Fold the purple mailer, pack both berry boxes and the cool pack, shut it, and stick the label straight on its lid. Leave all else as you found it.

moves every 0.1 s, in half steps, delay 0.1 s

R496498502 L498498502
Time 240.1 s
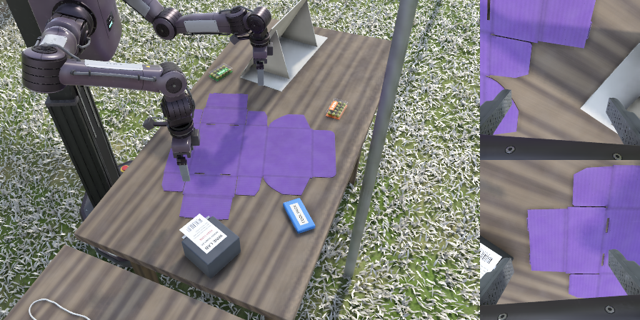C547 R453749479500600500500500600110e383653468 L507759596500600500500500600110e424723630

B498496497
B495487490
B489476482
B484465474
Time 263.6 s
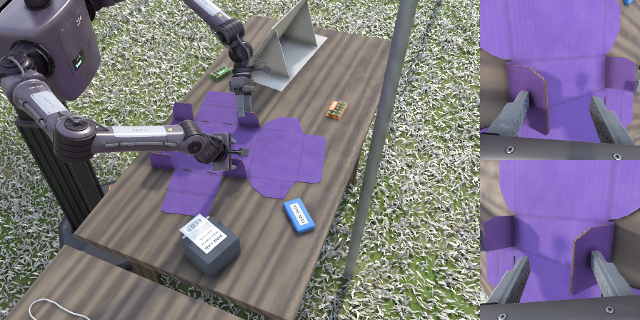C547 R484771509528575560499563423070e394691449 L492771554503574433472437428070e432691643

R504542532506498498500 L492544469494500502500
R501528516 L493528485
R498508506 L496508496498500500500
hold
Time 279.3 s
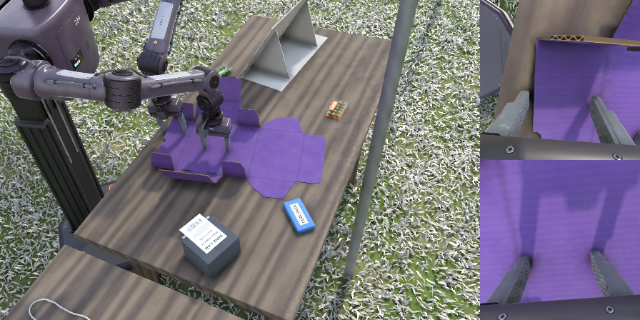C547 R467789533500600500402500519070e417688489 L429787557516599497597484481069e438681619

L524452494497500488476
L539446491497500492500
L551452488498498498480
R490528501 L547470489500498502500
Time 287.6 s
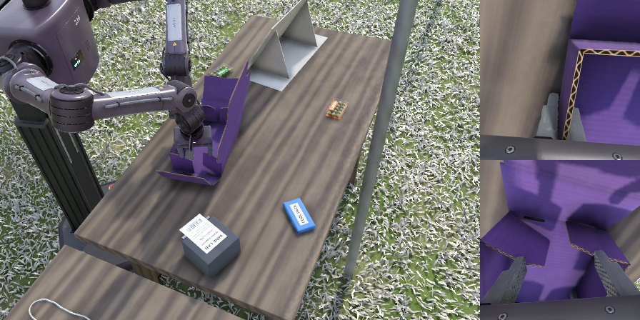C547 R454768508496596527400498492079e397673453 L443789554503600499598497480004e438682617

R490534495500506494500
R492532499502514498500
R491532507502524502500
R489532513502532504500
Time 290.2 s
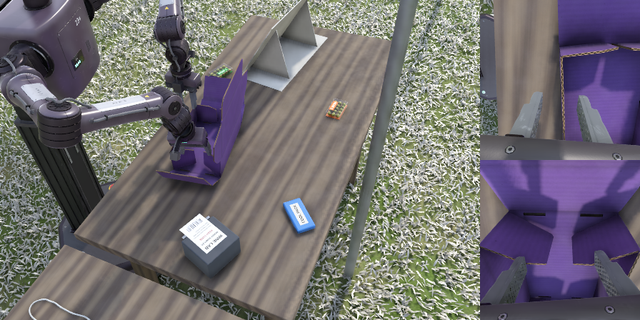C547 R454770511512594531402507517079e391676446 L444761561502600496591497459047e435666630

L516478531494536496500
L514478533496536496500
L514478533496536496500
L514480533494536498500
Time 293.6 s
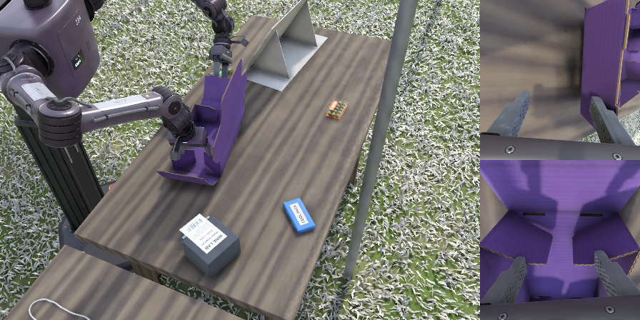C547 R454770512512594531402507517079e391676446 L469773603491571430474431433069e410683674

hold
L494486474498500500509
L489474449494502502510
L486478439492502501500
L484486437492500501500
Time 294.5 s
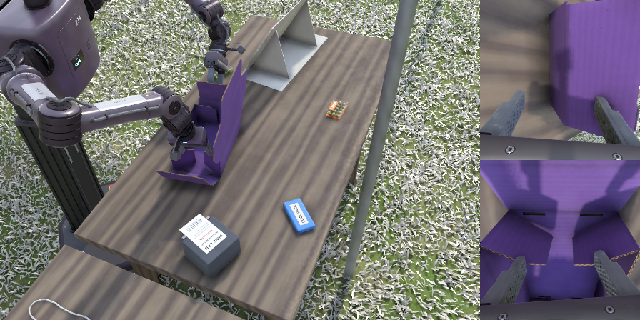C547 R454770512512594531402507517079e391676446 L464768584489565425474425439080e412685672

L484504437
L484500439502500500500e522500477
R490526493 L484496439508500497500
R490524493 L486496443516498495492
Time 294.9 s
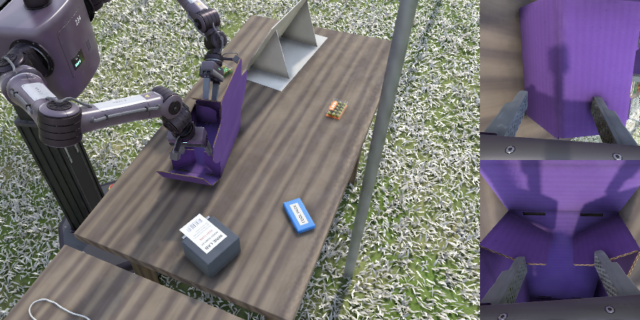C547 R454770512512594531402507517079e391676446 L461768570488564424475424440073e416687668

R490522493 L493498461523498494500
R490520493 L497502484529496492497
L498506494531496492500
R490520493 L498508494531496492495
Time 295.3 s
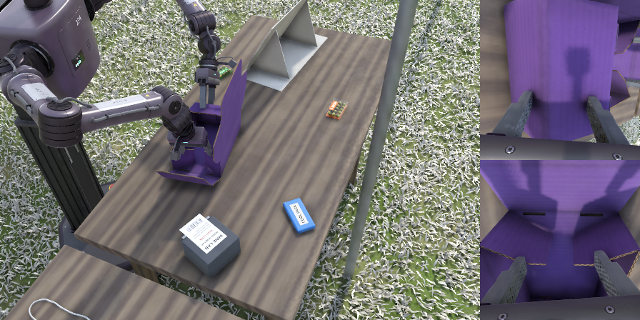C547 R454770512512595530402507517079e391676446 L459768563493576435473436428062e421684663

L500512494531496492500
L500512494531496492493
L500516496531496492500
L500518494529498492491e530482444
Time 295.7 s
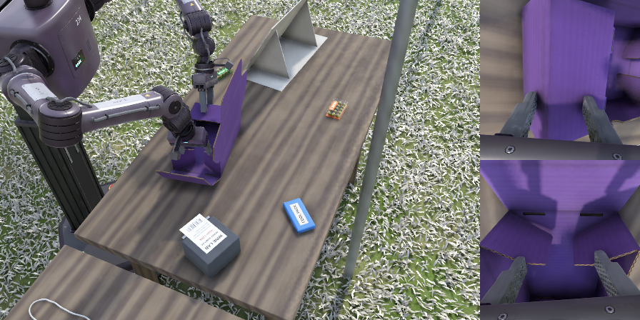C547 R454770512512595530402507517079e391676446 L459770562500589455473457414051e427679655

L500524496529496492500e531484436
L500530496528496494491
L500536498528496494500
L500540498526498494497
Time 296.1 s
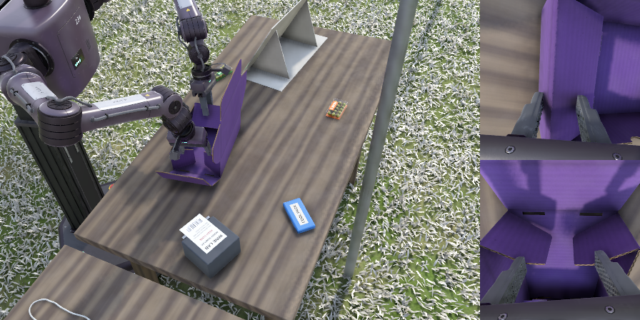C547 R453770511511595530402506517079e391676447 L460774563507597477473480406035e433675642

L500542502523498494500
L500542504518498495497
R492522495 L506536502510498497500
R492526493 L514532501
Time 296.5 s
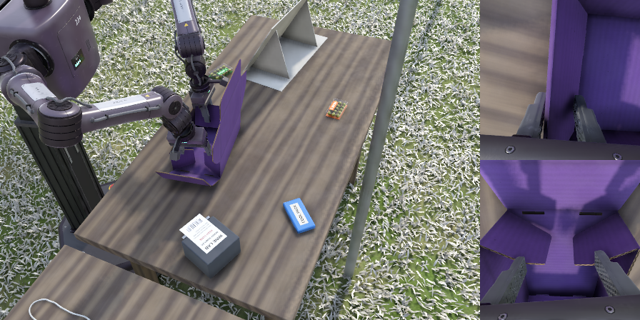C547 R453770511511595531402506517079e391676447 L460780564512599494474498403030e437676629

R492528493 L518530499
R492530493 L520526501498500498478
L516516505
R492532495 L510510503
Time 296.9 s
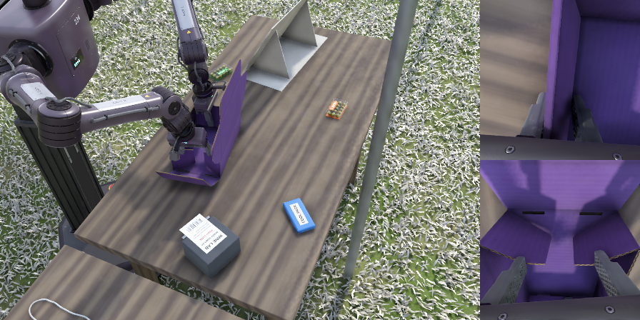C547 R453770511512594531402506518079e391676447 L463786564513599497475501403019e437679627

L508506505
L509504511
L509502513
hold
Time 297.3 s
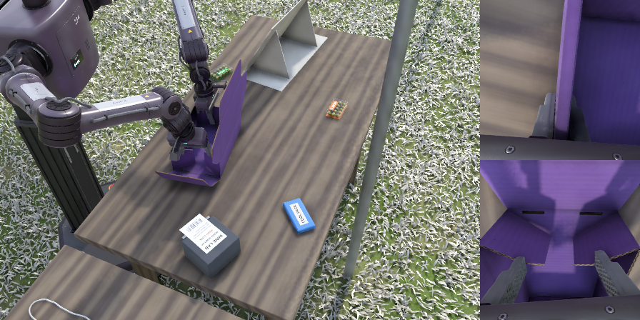C547 R453770511512594531402506517079e391676447 L464786565513599496474499403010e437679629

hold
L509506511499498488500
L509512511495498480500
L505520510495498480500
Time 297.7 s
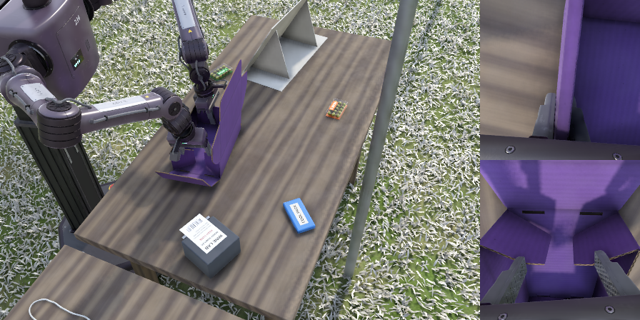C547 R454770511512594531402506517079e391676447 L464786565516599495474500403009e437679630

L503526512497498484500
L501526512499498490500
hold
hold
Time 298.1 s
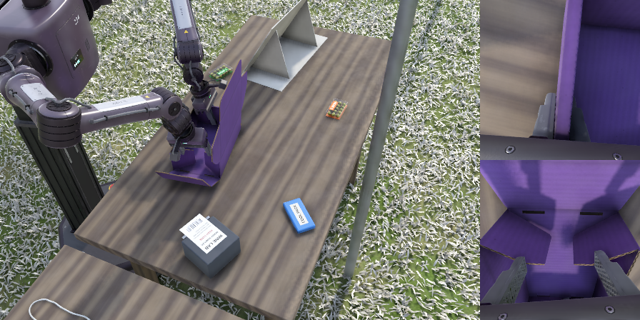C547 R454770511512594531402507517079e391676447 L465787565526596493474500403009e436680632

L499530514e502510498
L499536514
L499536514
L499536514
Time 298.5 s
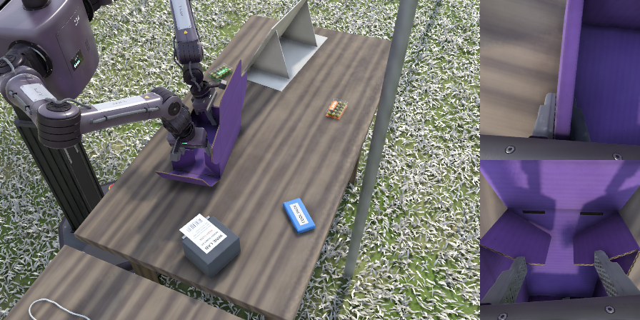C547 R454770511512594531402507517079e391677447 L465787565526596493475499403009e437679631

hold
hold
R489490491494498504500 L502522506500500494500
R485456487492494501500 L504512500500502494500
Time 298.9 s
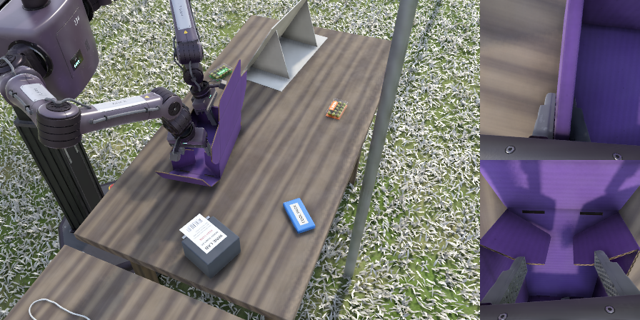C547 R454770511512594531402507517078e392677447 L465787565526596493475499403009e437679631

R487448487490482495500 L504510498499502492500
R485460485488470493491
R481472481488466495500e496468504
R481476479486466495500 L504510502
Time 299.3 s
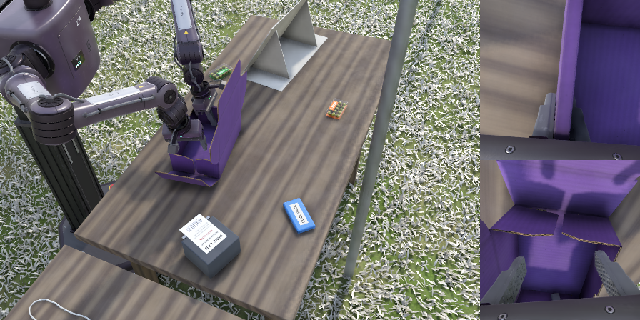C547 R451761508510596526400509504079e388671445 L465787565525596493473500404009e436679631

R484478477486466493500
R482478477488466493500
R484480477488468493500
R484482477486468493500 L504510500498500494495
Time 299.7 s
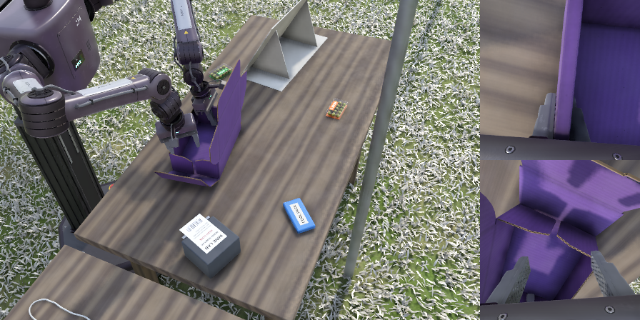C547 R447756504508598520403513480070e385666445 L465787565525596493473500404009e437679631

R486484475488466493500 L504510500498500494495
R484488471490466493500 L504510500498498494495
R484492465497468490500
R485496459505468486500
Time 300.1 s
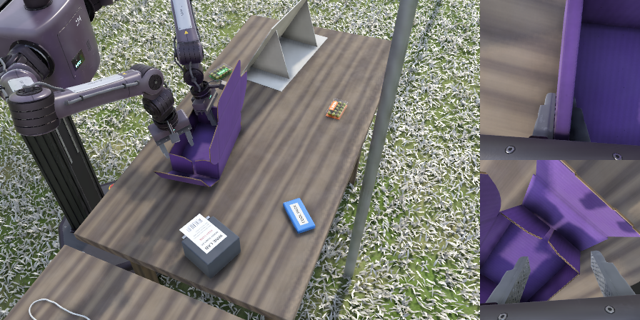C547 R444752498510599514412515454070e381663443 L465787565525597493473500404009e437679631

R485502453507468484500e434516463
R485506451507468484500
R485508455507468484500e440538472
R485508453507468486500e438544472
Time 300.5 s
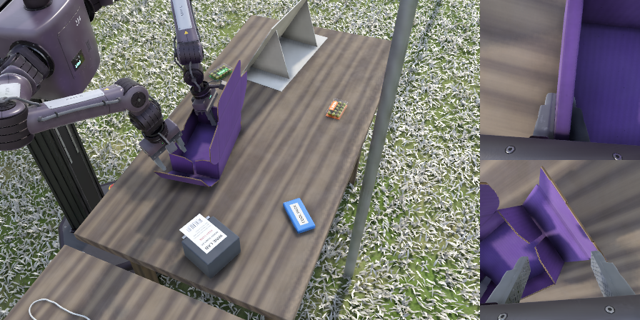C547 R440752487517596521431527433070e367666435 L465787565525597493473500404009e437679631

R485508451507468486500e443536480
R485508453507466484500
R485508455507466484500
R487508455507468484500
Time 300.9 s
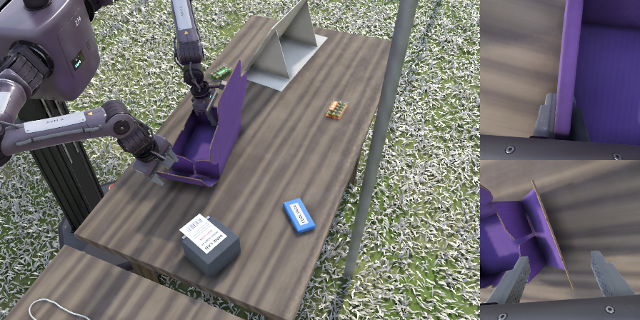C547 R437754476521593531454538420070e353675430 L465787565525597493473500404009e437679631

R489512459507468484500
R488520469509470487500
R491544483517480487500
R498568500527490488500e500524498
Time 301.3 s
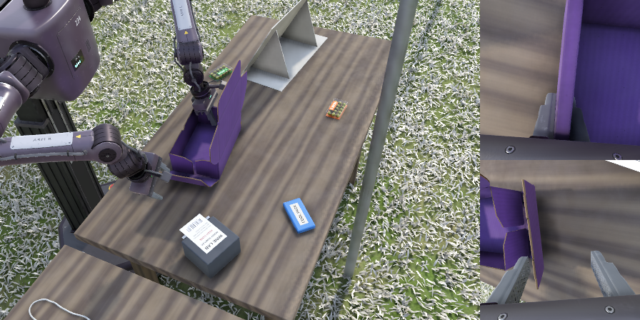C547 R434756467523588541476546414070e345680429 L465787565525597493473500404009e437679631

R504572524535494490500e520522501
R509560543533496490500
R508532533519498493500
R501508514506500498500
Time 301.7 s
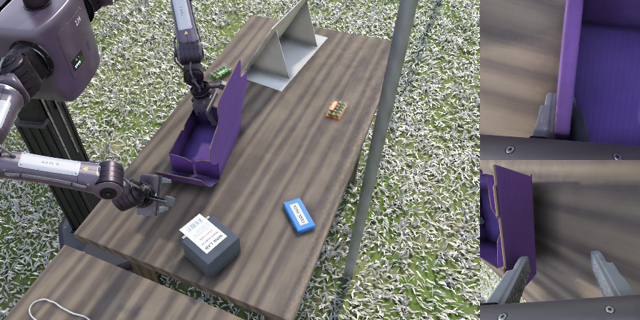C547 R435772470526573563489567426070e347684429 L465787565525597493473500404009e437679631

R500498506
hold
hold
hold
hold
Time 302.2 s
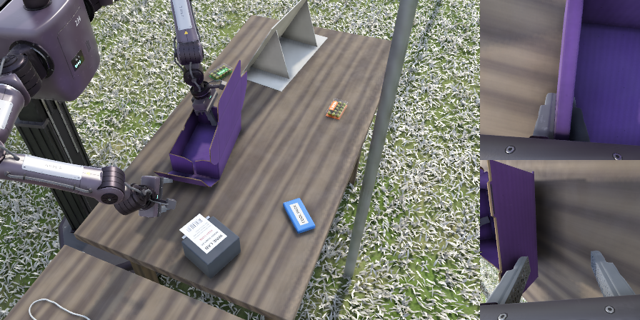C547 R435773472527571565489569428070e348684429 L465787565525597493473500404009e437679631

R502500504
hold
hold
hold
R500486524504500498508
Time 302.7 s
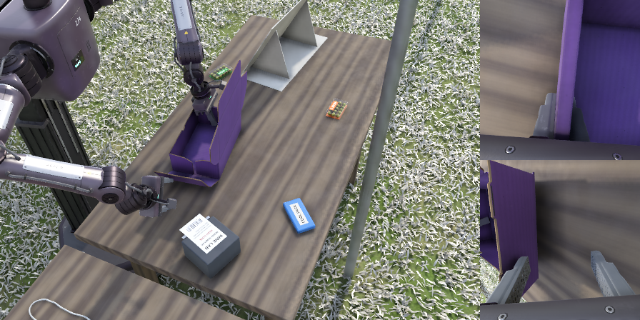C547 R435773472527571565489569428070e349684429 L465787565525597493473500404009e437679631

R505474548506502498510
R510476559506502498500
R514484561508500497500
R518490563508498497500
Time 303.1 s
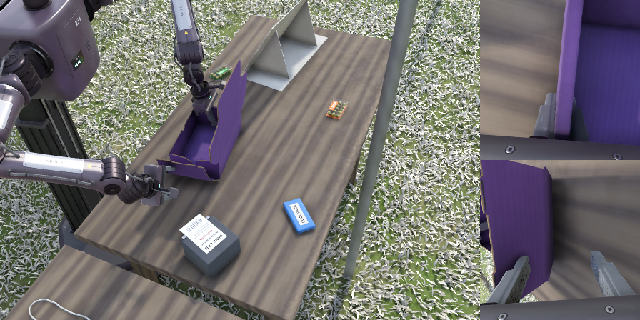C547 R437769480528569567489572431070e348685429 L465787565525597493473500404009e437679631

R518496563506500498500
R516500563504500500500
R516502563502500500493
R516502563
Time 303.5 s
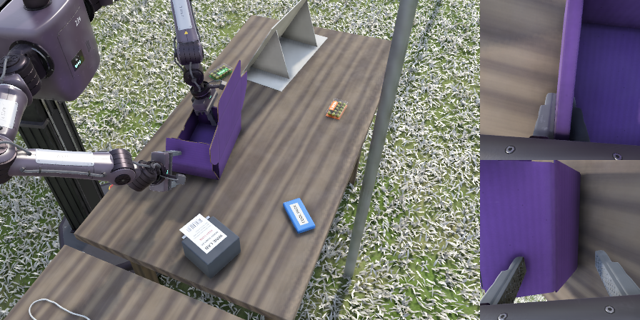C547 R441768496529564571491576435081e354685430 L465787565525597493473500404009e437679631

R516502561e543498509
R516498559492500501500
R516494555486500503500
R509498537478502504492
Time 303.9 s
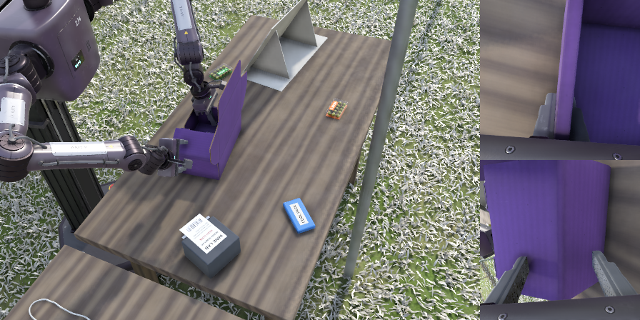C547 R445768509528567568490573433073e363685431 L465787565525597493473500404009e437679631

R505502516471504508489
R502506506469504508500
R502506506469504508495
R502510504471504510500
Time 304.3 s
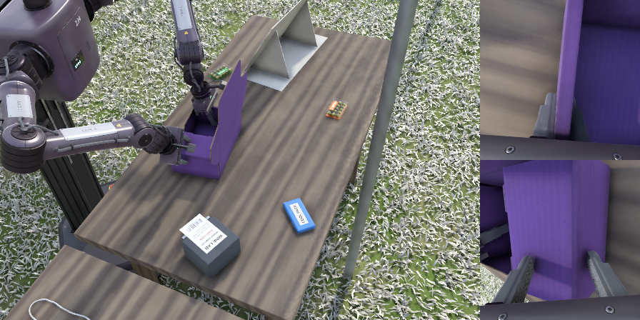C547 R446769512526580554485559421062e371682434 L465787565525597493474500404009e437679631

R504512504471504508492
R502516502469504508500e560476536
R502518506469502508491
R502524504471502510500
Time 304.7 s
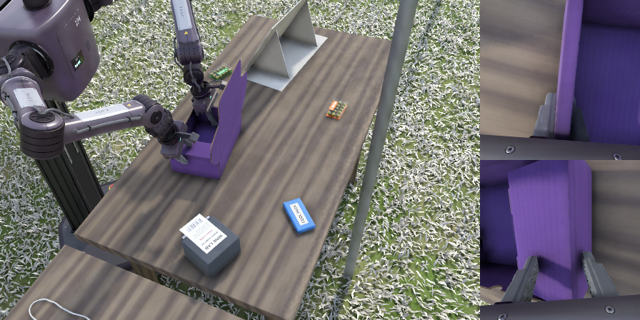C547 R446771511521593530478535409045e382677440 L465787565525597494474500404009e437679631

R502530504473504508490
R500534500473504508492
R500540504473504508497
R500544500477504506500
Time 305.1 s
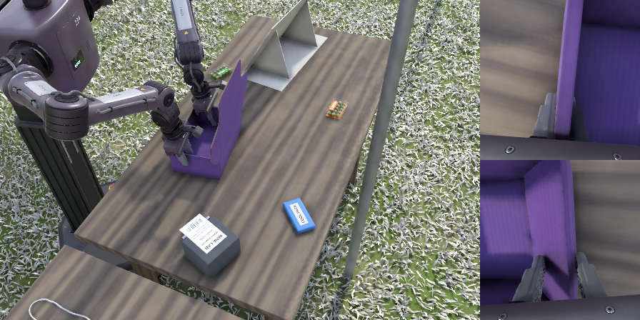C547 R446776510515599507474511404034e395674450 L465787565525597494474500404009e437679631

R500542498484502505500 L502510500497500492500
R504536494492502501500
R510532495498500498500
R515528491500500498500
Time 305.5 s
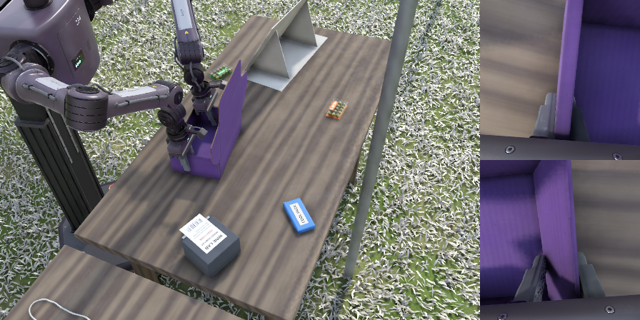C547 R447783509512599496472500404033e403676459 L465787565525597493474500404009e437679631

R515524489500502498477
R509516489
R503508492500500498500
R501504492500500498496
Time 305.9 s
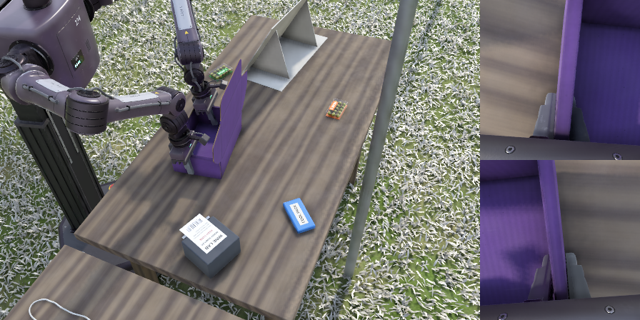C547 R449787507513599496472500404013e403678459 L465787565525597494475501403009e437679631

R499502486
R499502486
R499500488
L500510500
